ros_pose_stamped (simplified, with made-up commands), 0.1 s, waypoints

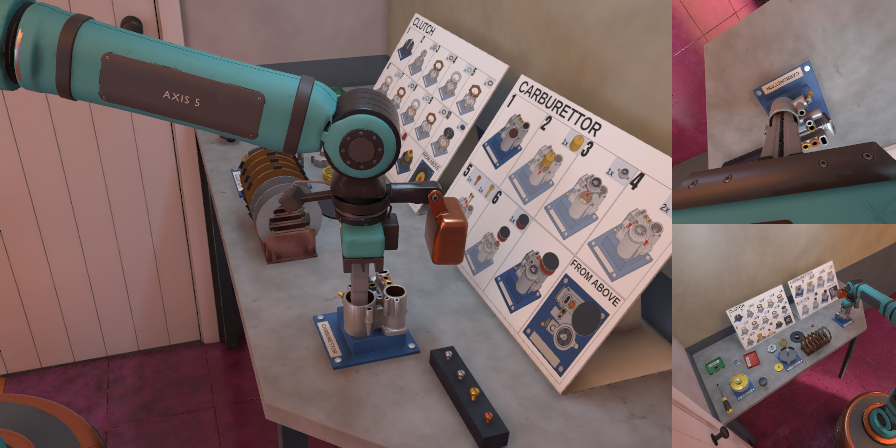R 699 -171 82, 0 1 -100, 18 98 1, 3. Camera 527 -830 581, 18 85 -50, 98 -21 0
pose: {position: {x: 0.6994, y: -0.1712, z: 0.0816}, orientation: {x: 0.089, y: 0.996, z: 0.003, w: 0.000}}
gripper: {position: 0.0028}

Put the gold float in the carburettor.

pose: {position: {x: 0.6993, y: -0.1717, z: 0.0773}, orientation: {x: 0.089, y: 0.996, z: -0.001, w: 0.000}}
gripper: {position: 0.0004}
